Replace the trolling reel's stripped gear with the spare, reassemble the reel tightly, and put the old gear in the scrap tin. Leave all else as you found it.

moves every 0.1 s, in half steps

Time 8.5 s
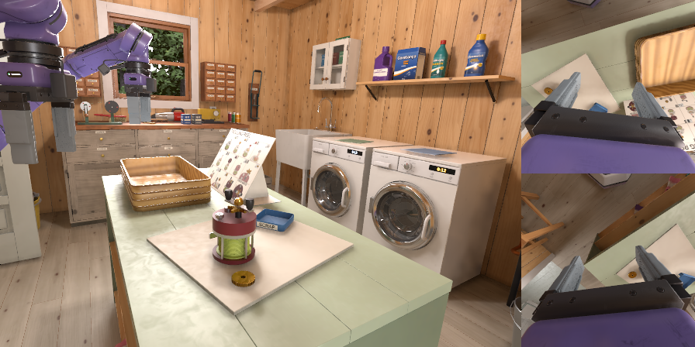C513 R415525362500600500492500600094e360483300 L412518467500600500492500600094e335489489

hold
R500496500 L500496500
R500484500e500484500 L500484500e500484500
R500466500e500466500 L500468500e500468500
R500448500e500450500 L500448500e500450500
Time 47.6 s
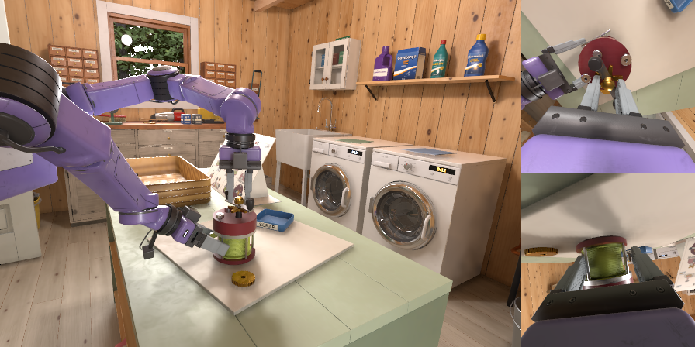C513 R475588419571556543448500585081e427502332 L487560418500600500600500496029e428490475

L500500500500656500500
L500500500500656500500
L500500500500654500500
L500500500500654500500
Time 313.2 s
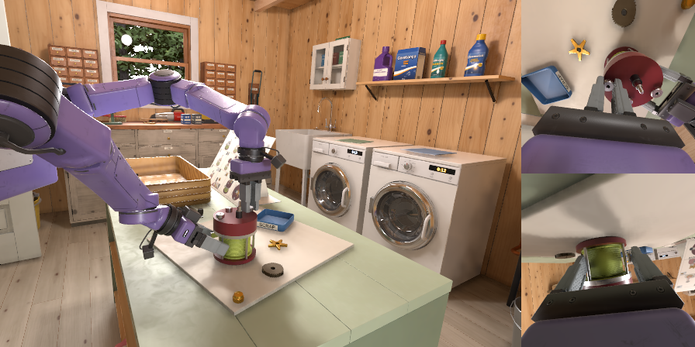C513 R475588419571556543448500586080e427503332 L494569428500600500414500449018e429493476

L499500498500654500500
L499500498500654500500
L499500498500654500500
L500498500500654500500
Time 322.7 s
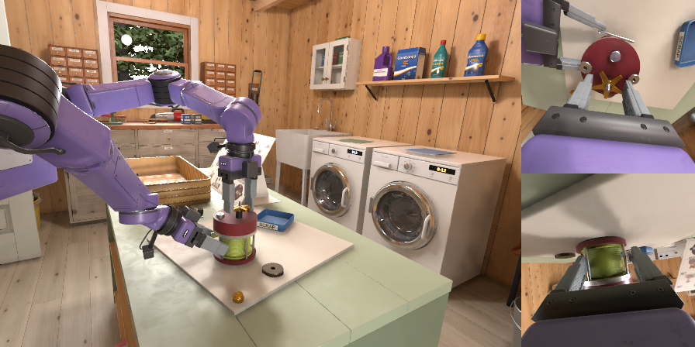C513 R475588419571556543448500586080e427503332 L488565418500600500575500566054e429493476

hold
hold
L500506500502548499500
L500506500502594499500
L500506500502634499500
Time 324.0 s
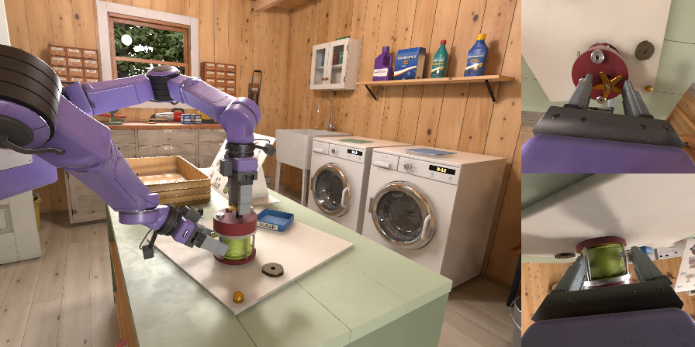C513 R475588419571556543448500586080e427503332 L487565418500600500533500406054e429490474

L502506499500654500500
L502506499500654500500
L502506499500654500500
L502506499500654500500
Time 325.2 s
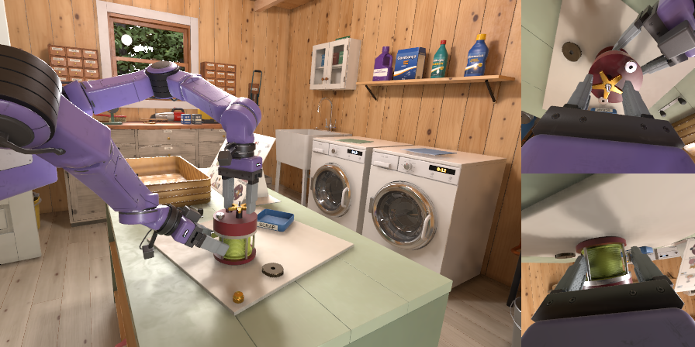C513 R475588419571556543448500586080e427503332 L488565418500600500419500559054e429487473

L499506498500654500500
L499506498500654500500
L499506498501648502500
L499506498501608502500
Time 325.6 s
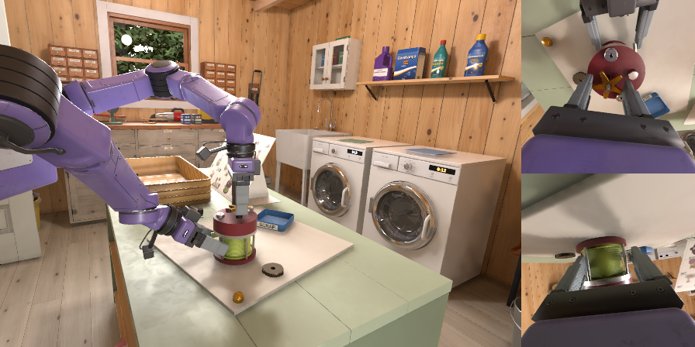C513 R475588419571556543448500586080e427503332 L488565418501600500479500598054e429487473

L499506498501562502513
hold
hold
L500502500
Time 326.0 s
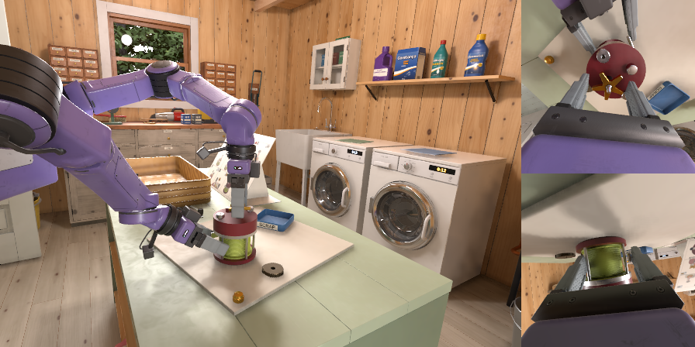C513 R475588419571556543448500586080e427503332 L488566417500600500506500600067e429487472

hold
hold
L500496500500454500500
L498492501500406500500
L498492501500368500500
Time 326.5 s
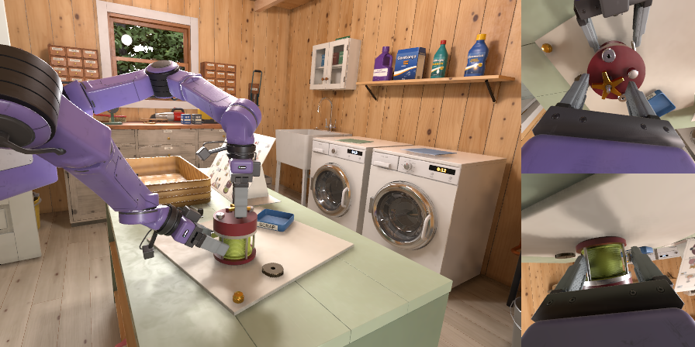C513 R475588419571556543448500586080e427503332 L488565418500600501478499598067e429487473

L498494501500354500500
L500498500499350498500
L500500500499348498500
L500500500499348498500
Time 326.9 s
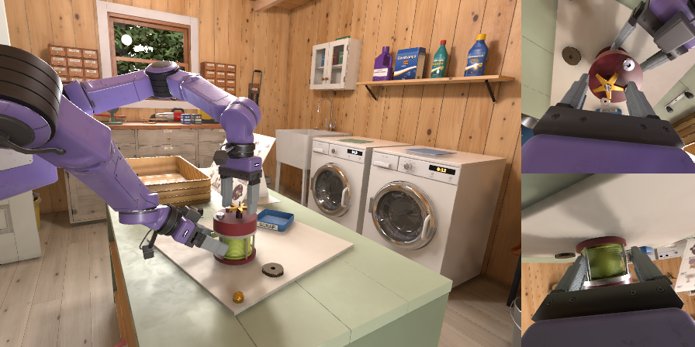C513 R475588419571556543448500586080e427503332 L488565418500600500413500550067e429487473

L500500500500348500500
L500500500500348500500
L500500500500348500500
L500500500500348500500
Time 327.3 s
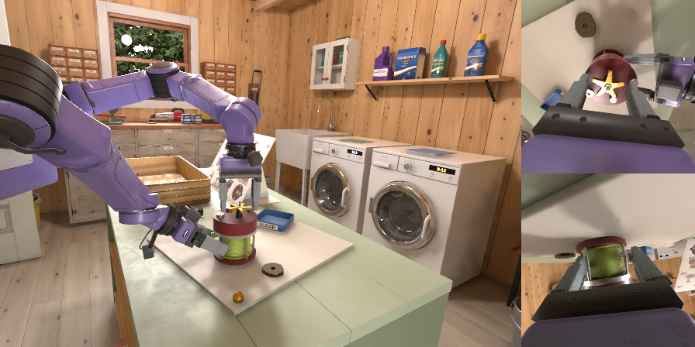C513 R475588419571556543448500586080e427503332 L488565418500600500405500468067e429488473

L500500500500348500500
L500500500500348500500
L500500500499348498500
L500500500499350498500
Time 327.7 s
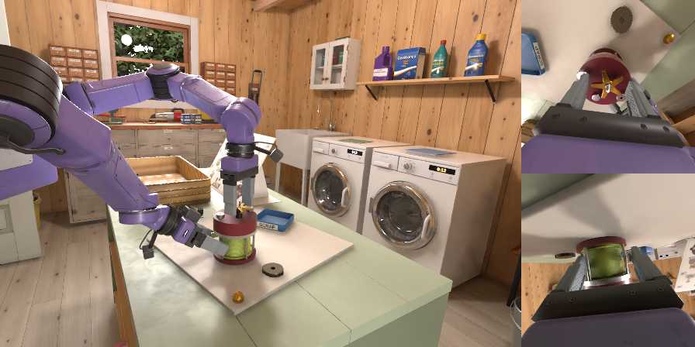C513 R475588419571556543448500586080e427503332 L488565418500600500451500413067e429488474

L500500500500350500500
L500500500500348500500
L500500500500348500500
L500500500500348500500
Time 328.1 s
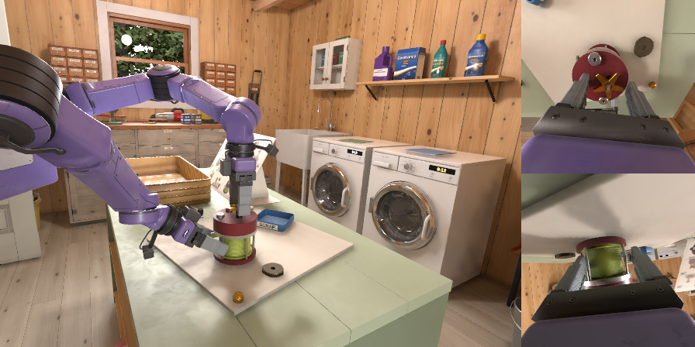C513 R475588419571556543448500586080e427503332 L488565418500600500542500409067e429489474

L499500498500348500500
L499500498500348500500
L500500500500348500500
L500500500500348500500e502514504
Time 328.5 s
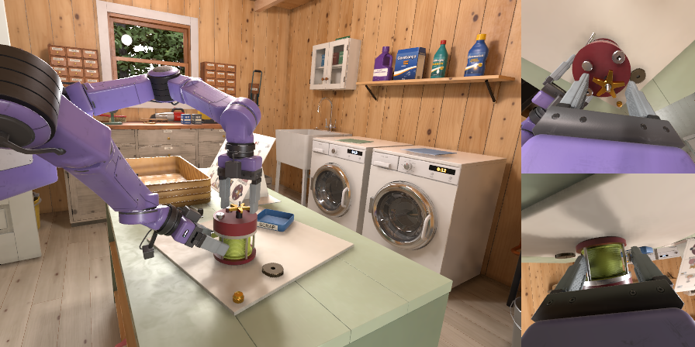C513 R475588419571556543448500586080e427503332 L488565418500600500596500471067e429490475

L500500500500356500500
L500500500500396500500
L500500500500440500460
L500500500500476500460
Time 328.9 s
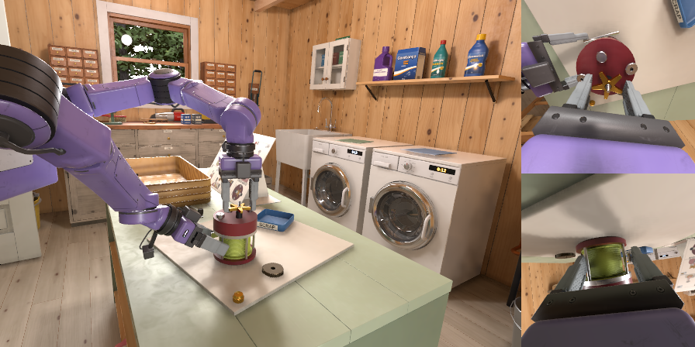C513 R475588419571556543448500586080e427503332 L488565418500600500596500526054e429492475

L500500500500494500460
L500500500500500500490
L500500500500508500490
L500500500500548500490
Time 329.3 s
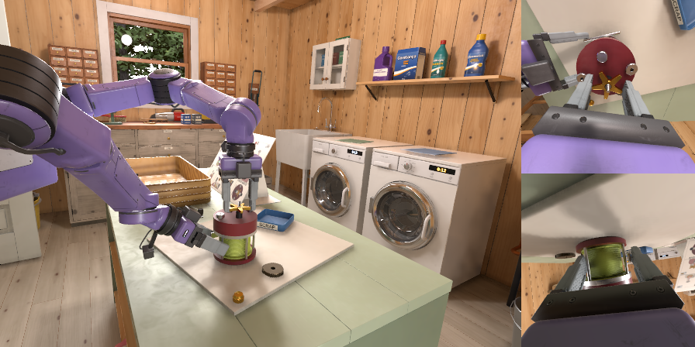C513 R475588419571556543448500586080e427503332 L488565418500600500597500526054e429492475

L500500500500592500500
L500500500500628500500
L500500500500644500500
L500500500500650500500
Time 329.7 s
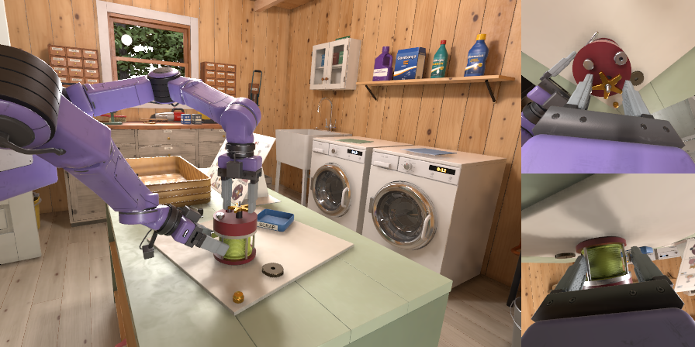C513 R475588419571556543448500586080e427503332 L488565418500600500595500469054e429491475

L500500500500652500500
L500500500500652500500
L500500500500652500500
L500500500500652500500
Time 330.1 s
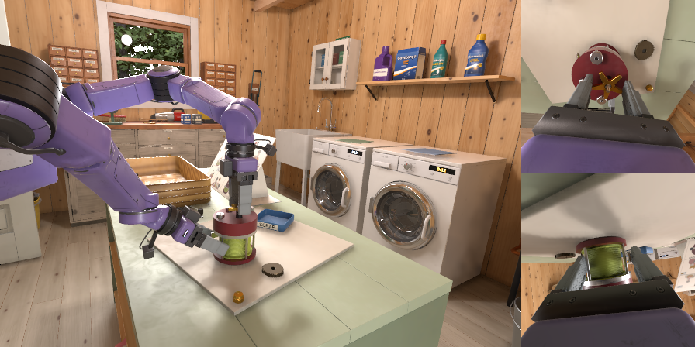C513 R475588419571556543448500586080e427503332 L488565418500600500531500405054e429490475

L500500500500652500500
L500500500500652500500
L500500500500652500500
L500500500500652500500
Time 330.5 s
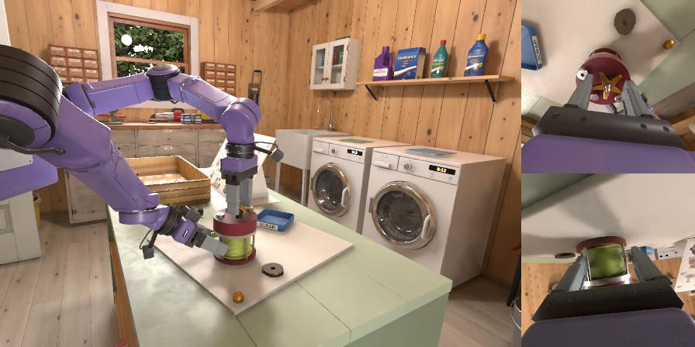C513 R475588419571556543448500586080e427503332 L488565418500600500459500409054e429489474

L500500500500652500500
L500500500500654500500
L500500500500654500500
L500500500500652500500
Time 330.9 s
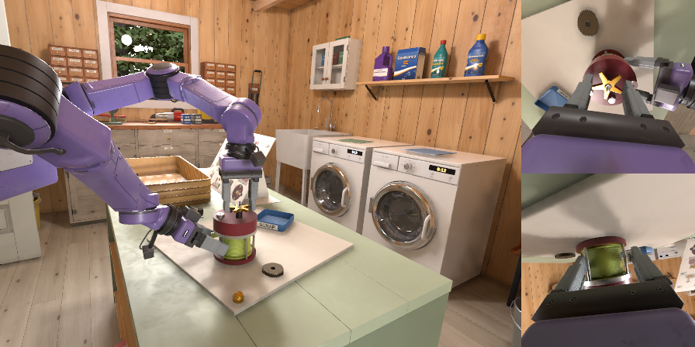C513 R475588419571556543448500586080e427503332 L488565418500600500402500481054e429488473

L500500500500652500500
L500500500500652500500
L500500500500652500500
L500500500500652500500
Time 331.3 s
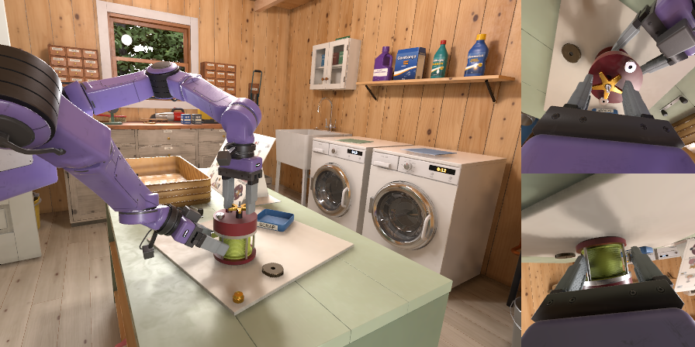C513 R475588419571556543448500586080e427503332 L488565418500600500421500561054e429488473

L500500500500652500500
L500500500500652500500
L500500500500644500500
L500500500500606500500
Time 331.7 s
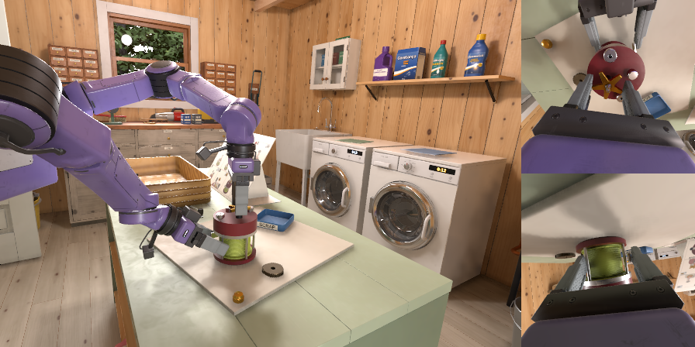C513 R475588419571556543448500586080e427503332 L488565418500600500490500600054e429487473

L500500500500560500513
hold
hold
hold
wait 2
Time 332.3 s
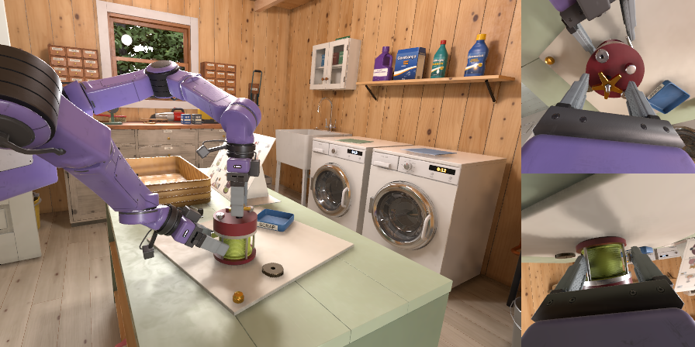C513 R475588419571556543448500586080e427503332 L488565418500600500508500600067e429487473

L499500498500454500500
L499500498500406500500
L499500498500368500500
L500498500500352500500
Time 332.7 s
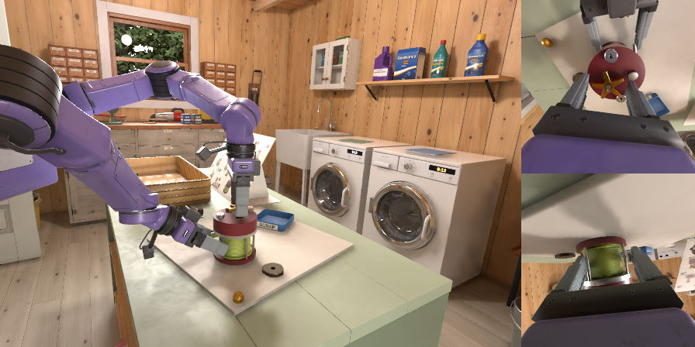C513 R475588419571556543448500586080e427503332 L488565418500600500470500595067e429487473

L500498500500348500500
L500500500500348500500
L500500500500348500500
L500500500499348498500
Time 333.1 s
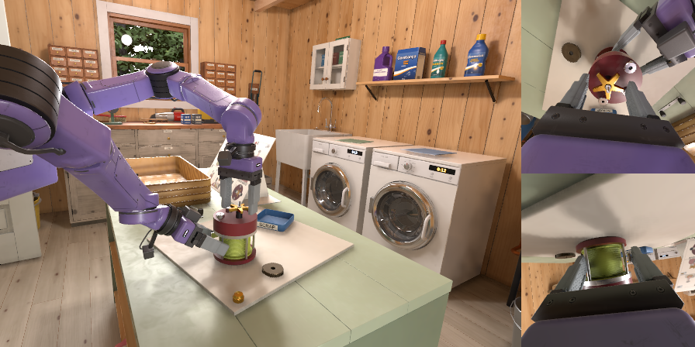C513 R475588419571556543448500586080e427503332 L488565418500600500409499541067e429488473

L500500500499346498500
L500500500500346500500
L500500500500346500500
L500500500500348500500
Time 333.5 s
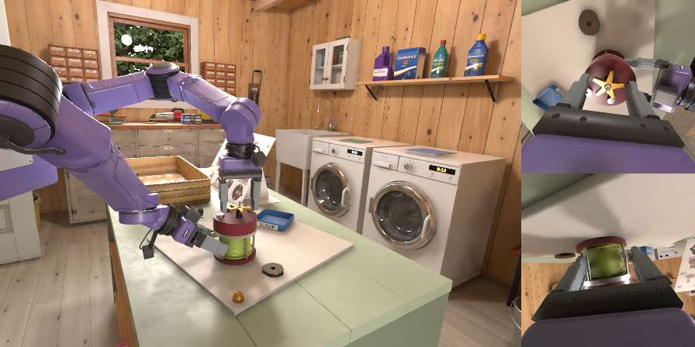C513 R475588419571556543448500586080e427503332 L488565418500600500409500458067e429488473

L500500500500348500500
L500500500500348500500
L500500500500348500500
L500500500500348500500
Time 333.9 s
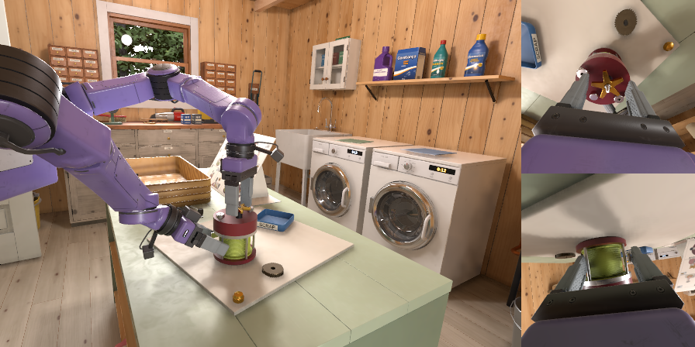C513 R475588419571556543448500586080e427503332 L488565418500600500471500404067e429489474

L500500500500346500500
L500500500500346500500
L500500500500346500500
L500500500500348500500
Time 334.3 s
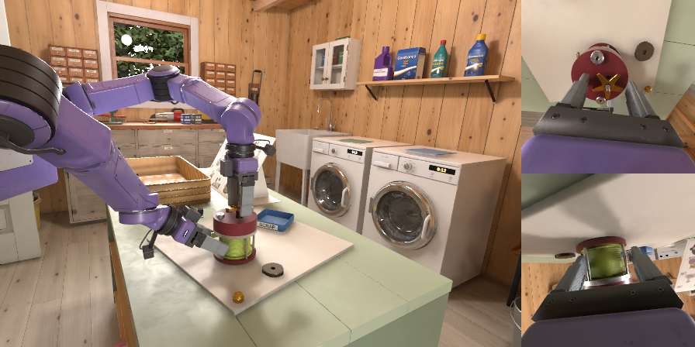C513 R475588419571556543448500586080e427503332 L488565418500600500553500415067e429490474

L500500500500348500500
L500500500500348500500
L499500498501348502500
L497500499501354502500
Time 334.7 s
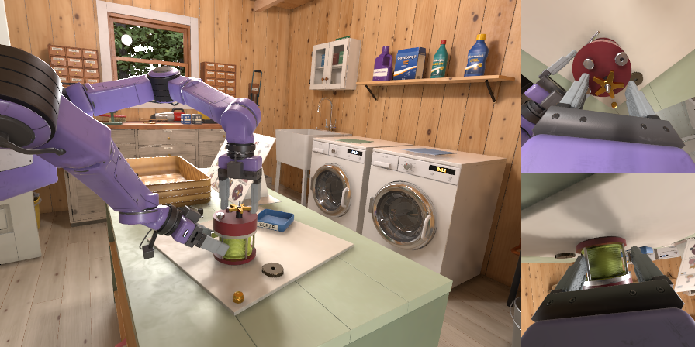C513 R475588419571556543448500586080e427503332 L488565418500600500596500473067e429491475

L500500500500394500500
L500500500500440500460
L500500500500476500460
L500500500500494500460
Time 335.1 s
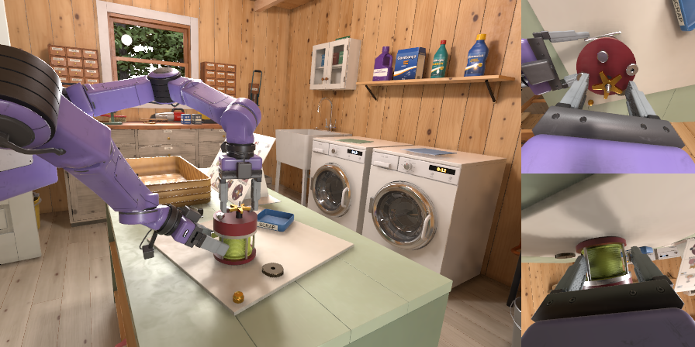C513 R475588419571556543448500586080e427503332 L488565418500600500596500529067e429491475

hold
L500498500500500500460
L500498500500500500490
L500498500500508500490
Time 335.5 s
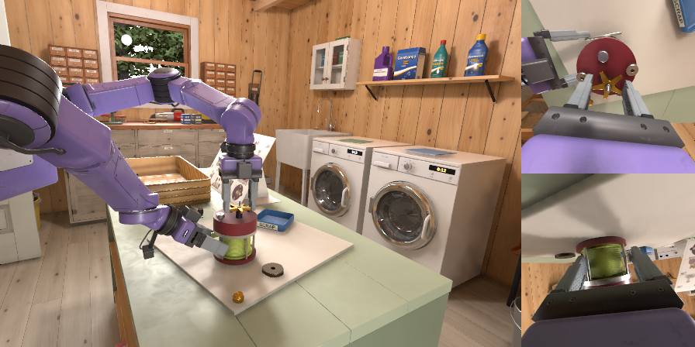C513 R475588419571556543448500586080e427503332 L488565418500600500595500530054e429491475

L500498500500548500490
L500500500500592500500
L500500500500628500500
L500500500500646500500
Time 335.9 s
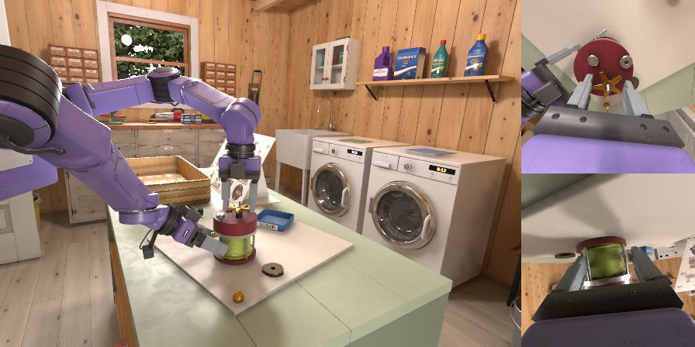C513 R475588419571556543448500586080e427503332 L488565418500600500600500492054e429491475

L500500500500652500500
L500500500500652500500
L500500500500652500500
L500500500500652500500
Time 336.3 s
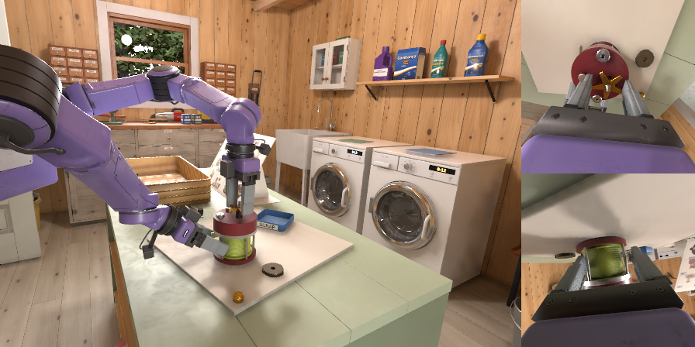C513 R475588419571556543448500586080e427503332 L487565418500600500552500414054e429490474

L500500500500654500500
L500500500500654500500
L500500500500654500500
L500500500500652500500
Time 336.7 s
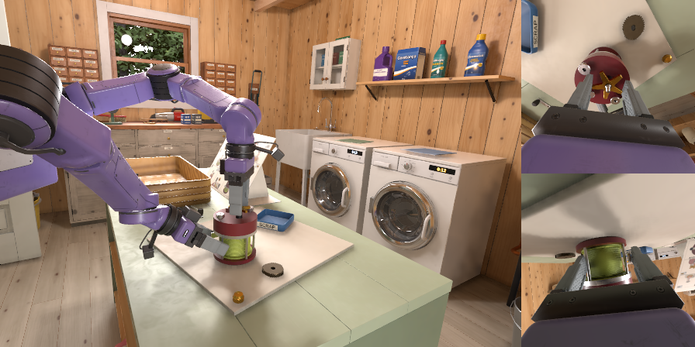C513 R475588419571556543448500586080e427503332 L488565418500600500469500405054e429489474

L499500498500652500500
L499500498500652500500
L499500498500654500500
L499500498500654500500
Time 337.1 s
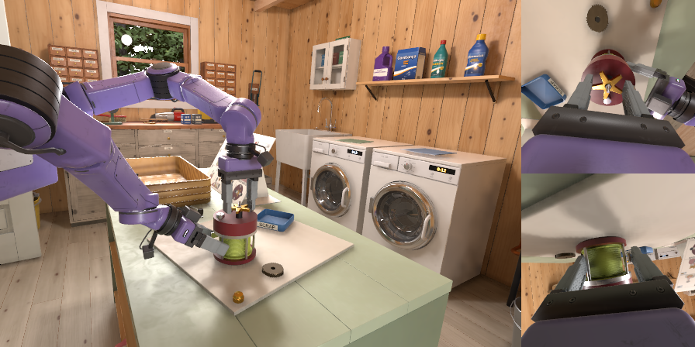C513 R475588419571556543448500586080e427503332 L488565418500600500413500450054e429488473

L499500498500654500500
L499500498500652500500
L499500498500652500500
L499500498500652500500
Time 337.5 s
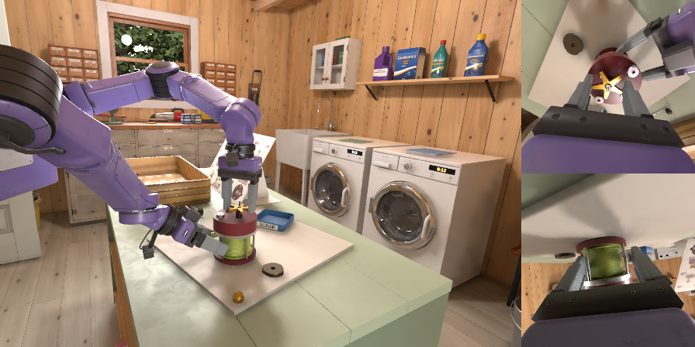C513 R475588419571556542448500586080e427503332 L488565418500600500409500542054e429487473

L499500498500654500500
L499500498501654502500
L499500498501654502500
L499500498501644502500
